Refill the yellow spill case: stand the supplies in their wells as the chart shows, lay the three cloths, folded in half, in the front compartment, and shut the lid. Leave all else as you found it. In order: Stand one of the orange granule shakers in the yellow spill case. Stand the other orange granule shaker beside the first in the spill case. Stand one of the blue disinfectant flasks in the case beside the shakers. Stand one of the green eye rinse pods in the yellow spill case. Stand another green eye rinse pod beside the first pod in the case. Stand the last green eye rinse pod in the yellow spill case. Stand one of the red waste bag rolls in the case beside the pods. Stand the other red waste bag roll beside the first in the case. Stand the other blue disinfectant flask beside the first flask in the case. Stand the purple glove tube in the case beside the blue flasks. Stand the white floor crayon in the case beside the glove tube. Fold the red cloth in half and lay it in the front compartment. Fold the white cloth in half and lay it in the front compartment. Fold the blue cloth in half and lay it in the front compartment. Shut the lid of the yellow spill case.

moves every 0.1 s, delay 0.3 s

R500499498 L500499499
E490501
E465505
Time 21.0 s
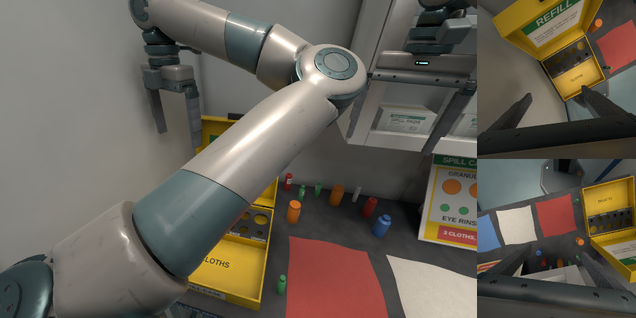C532 R580553344500600500420500560128e605500264 L461560365500600500580500440128e532520329 E536532

E431510
E400514
E381517
L500499498 E381517
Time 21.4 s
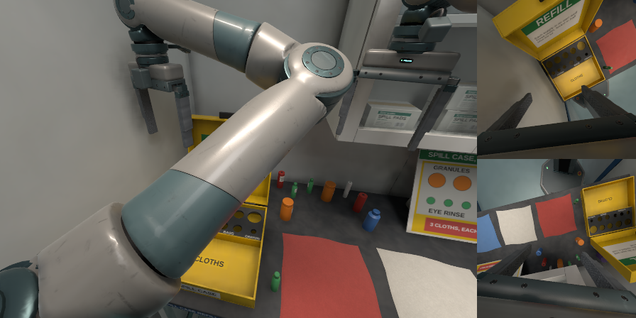C533 R566553353500600500413500550128e601500276 L445559359500600500587500450128e520520332 E530533

E399514
E433509
hold
hold
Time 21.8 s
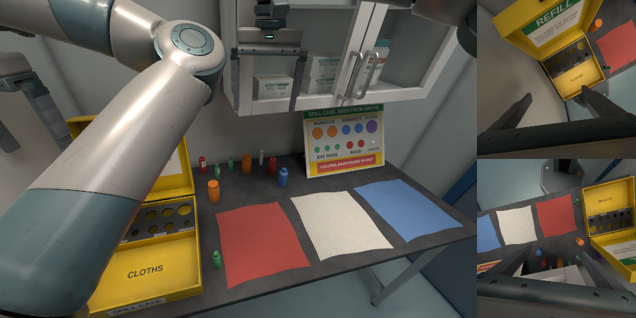C537 R501552370500600500400500504128e567498318 L390558319500600500600500496128e469518329 E502537

hold
hold
hold
hold
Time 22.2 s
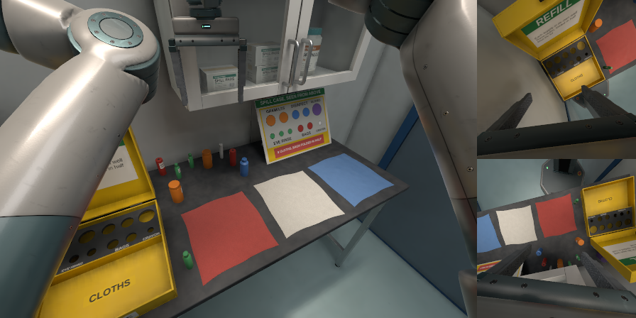C538 R483551369500600500400500492128e555498325 L380558305500600500600500508128e457518325 E495538

hold
B498494500
B494482500
B490467500
B486455500
B483447500
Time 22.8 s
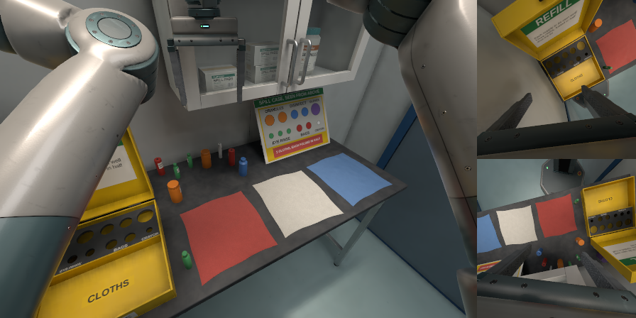C538 R484551369501600500400501492128e557498325 L381558305501600500600499508128e459518325 E495538

B481443500
B482445500
B484451500
B488461499
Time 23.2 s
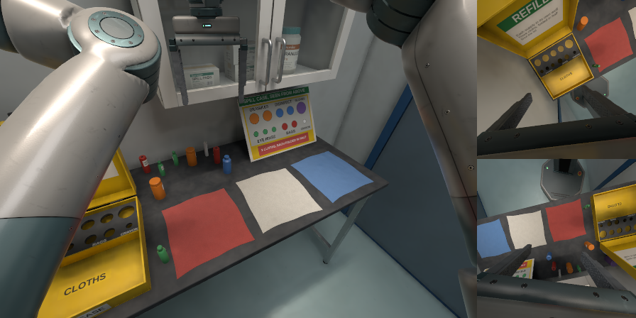C538 R484551369500600500400500492128e556498325 L381557305500600500600500508128e457518325 E495538

B492474499
B496488500
hold
hold
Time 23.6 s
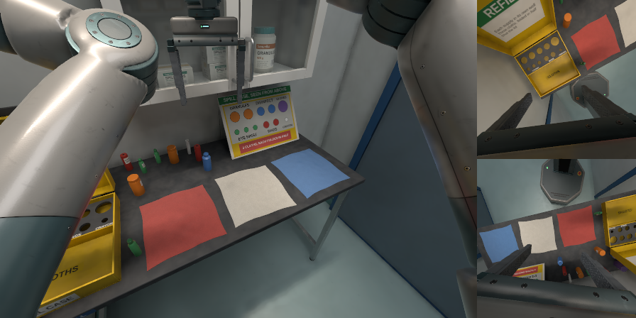C538 R483551369500600500400500492128e554498326 L380557305500600500600500508128e455518326 E495538

hold
hold
hold
hold
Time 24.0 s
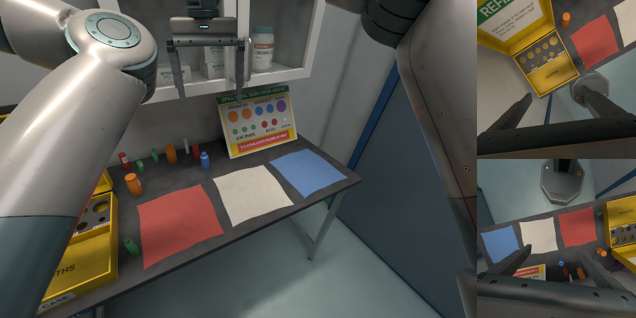C538 R483551369500600500400500492128e556498325 L380558305500600500600500508128e458518325 E495538

hold
hold
hold
L500497497
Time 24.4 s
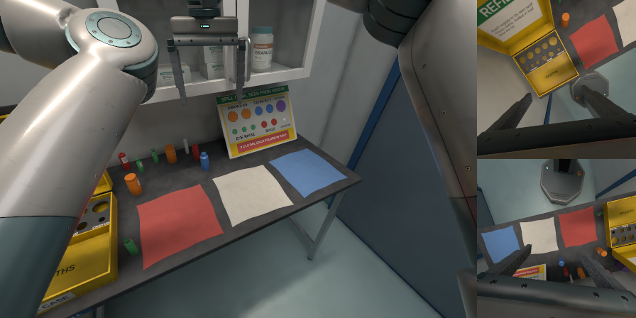C538 R483551369500600500400500492128e555498326 L380557305500600500600500508128e457518325 E495538

L498491494499499502500
L495481487498498504500
L491470480497496507500
L488458471495494510500e493491497
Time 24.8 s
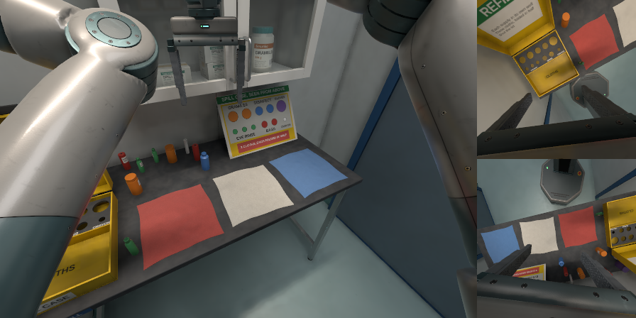C538 R483551369500600500400500492128e555498325 L380557305500600500600500508128e457518325 E495538

L486446461494492512500e491486495
L488435451492490514500e489484494
L491425442491487516500e488480492
L498418433490484517500e488479491
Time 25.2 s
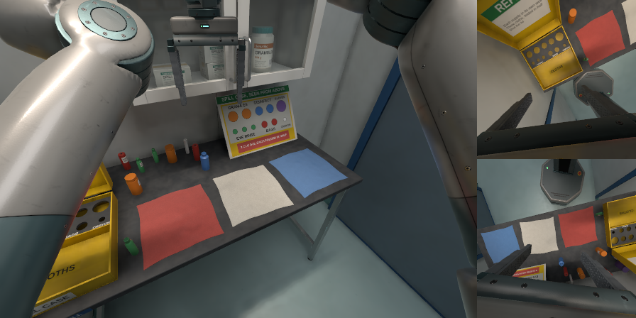C538 R483551369500600500400500492128e555498325 L376546297491599495599510514128e455514324 E495538

L506413424489481518500e487477489
L517410417488478518500e487476488
L528410413487476517500e487476487
L541413412487474516500e487477486
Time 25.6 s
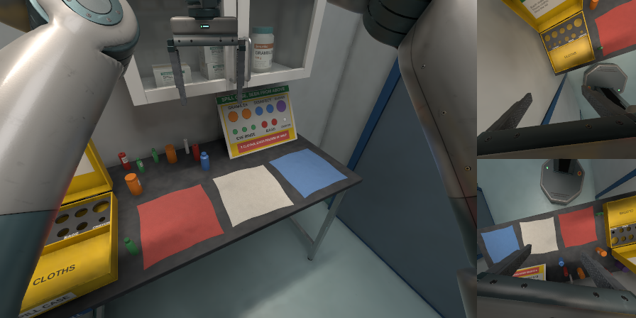C538 R483551369500600500400500492128e555498326 L374525281477596485593526525128e453509321 E495538

L552418413488472515500e487478486
L562425418488471513500e487479486
L569433425489470511500e488481487
L573443433490471509500e488483488
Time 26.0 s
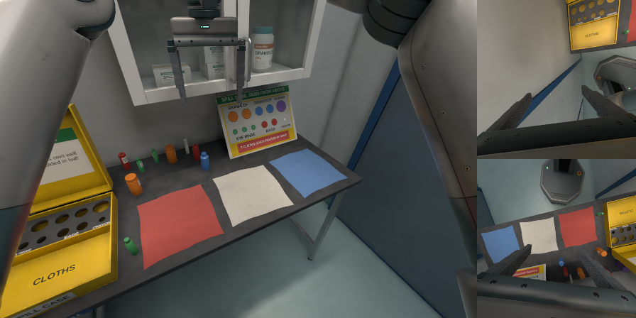C538 R483551369500600500400500492128e555498326 L384494252466587464576548544128e448498315 E495538

L574452443492472508500e489485489
L570461454493475506500e490488490
L563469464495477505500e491490492
L553477473496481503500e492493494
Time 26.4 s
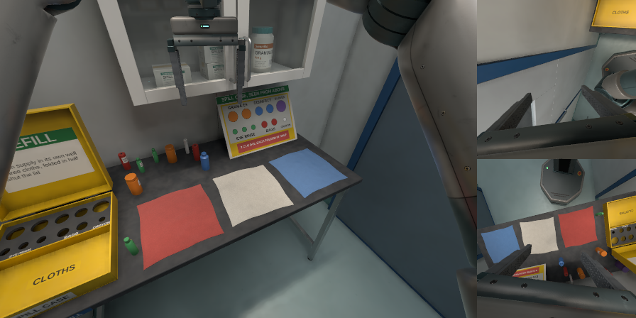C538 R483551369500600500400500492128e555498326 L403477232469579447556560557128e445493312 E495538

L540484481497486502500e494495497
L527490488498491501500e495498499
Le497500501
hold
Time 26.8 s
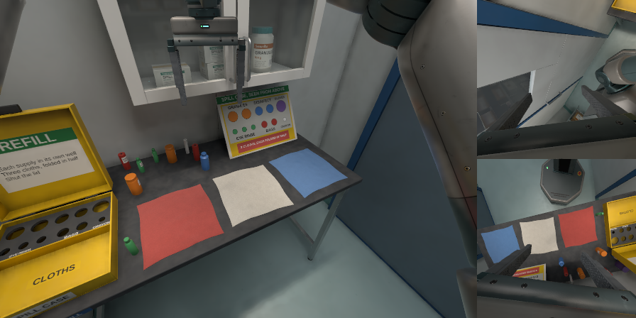C538 R483551369500600500400500492128e555498326 L423467221479574436537566565128e443488308 E495538

hold
hold
hold
hold
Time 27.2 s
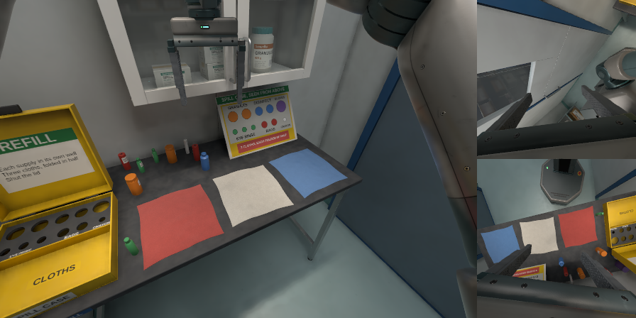C538 R483551369500600500400500492128e555498326 L426466220481573435534567566128e442487307 E495538

L501499498
L501499497
hold
hold
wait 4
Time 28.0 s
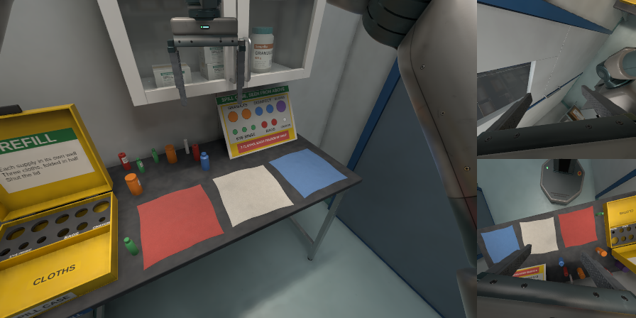C538 R483551369500600500400500492128e555498326 L427466219481573435534567566128e442487307 E495538

R502500499500502500500
R503501499501504500500
R505503500501506499500
R507505501501508499500e504506504
R508507502501510499500e505508505
R510508502501512499500e508510506
R511509502502514499500e509509506
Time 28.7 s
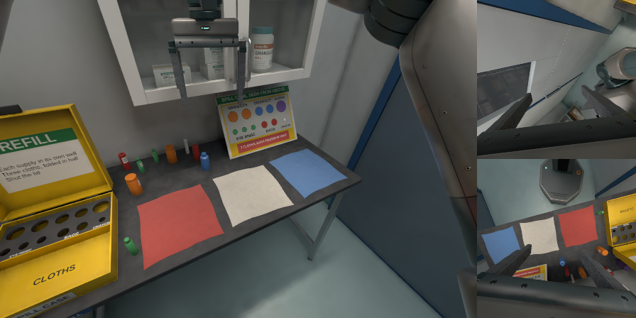C538 R484552369501600500400501496128e556498326 L427466219481573435534567566128e442487307 E495538

R513510503503516499500e511509506
R514512503503518499500e512510506
R516513503503520499500e513511507
R517515504504522499500e514512507
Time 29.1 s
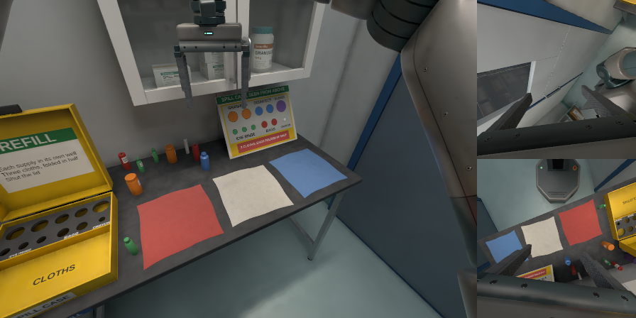C538 R487555370502600502400502509128e559500327 L427466219481573435534567566128e442487307 E495538

R518515504504524499500e516512507
R519516504505526499500e517513507
R519517504505527500500e518514507
R520518504506528501500e520515507
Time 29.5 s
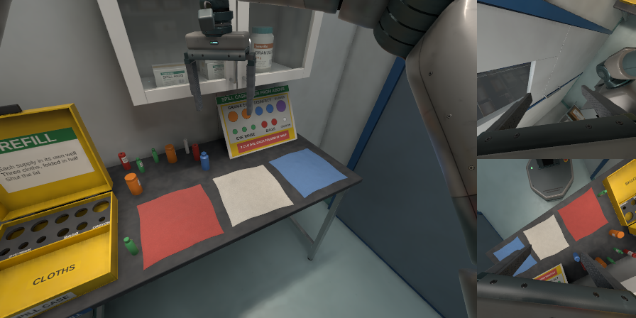C538 R492559372504600505405502531128e564503329 L427465219481573435534567566128e442487307 E495538

R520518504506529501500e521516506
R522518504507531502500e522517506
R522519504508532502500e522517506
R522518503508533503500e523518505
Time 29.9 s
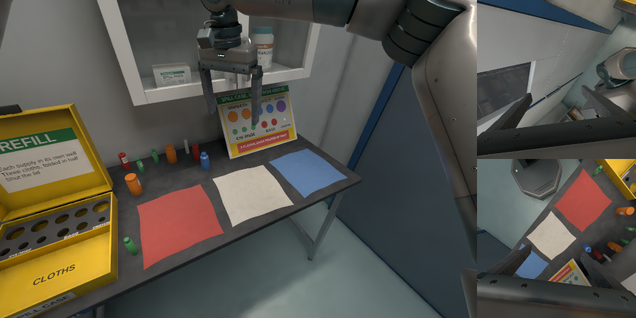C538 R497564373506599508416500554128e569506330 L427466219481573435534567566128e442487307 E495538

R521519503508533504500e523518505
R521518502509534505500e524519504
R521518502509534506500e525519503
R520518501510534507500e525521503
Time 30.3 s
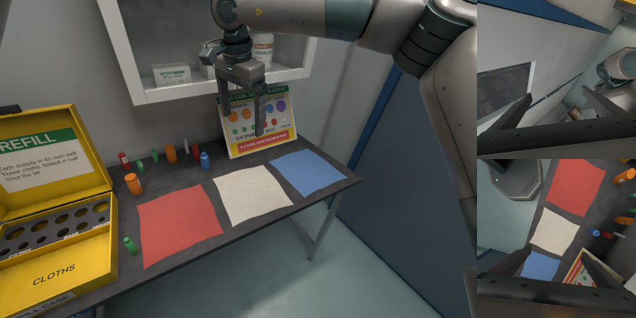C538 R504571375508599515442492581128e578512332 L427466219481573435534567566128e442487307 E495538

R520517501510534509500e526521502
R519517500510535510500e525520501
R519516500510534511500e525519500
R518515499510534511500e524519499
